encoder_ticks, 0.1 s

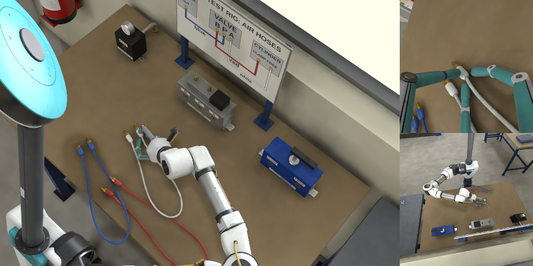R joints 115 48 -92 115 -76 42 -13, 563 77 15, 20 73 -66, -17 -63 -76, 21, tips 0 -17 200, 16 7 199, -15 7 199. Torso joints 136. Base. Camera 82 -546 1556, 36 28 -89, 66 -75 3
3351,2599,998,3352,1189,2531,1898,21,0,-17,200,16,7,199,-15,7,199,136,0,0,2048

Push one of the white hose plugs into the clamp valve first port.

3352,2594,997,3351,1186,2531,1903,13,0,-13,200,11,6,199,-10,7,199,136,0,0,2048
